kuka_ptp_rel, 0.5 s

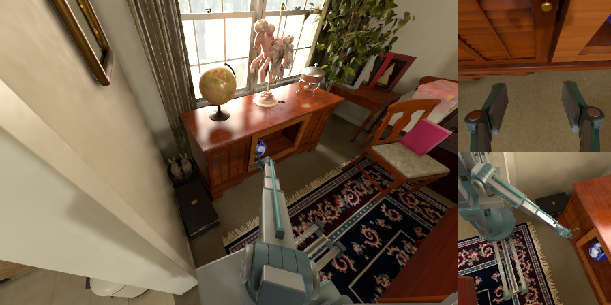R joints 33 64 109 176 40 -42 -68, 753 -343 465, 62 11 -78, 17 -99 -1, 57. Torso joints 474. Base. Head -20 45. Camera 31 142 1466, 66 -24 -71, -34 -94 0

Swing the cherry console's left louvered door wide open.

PTP_REL {A1 -0.14, A2 -0.20, A3 7.4, A4 7.0, A5 0.73, A6 0.36, A7 -0.47}
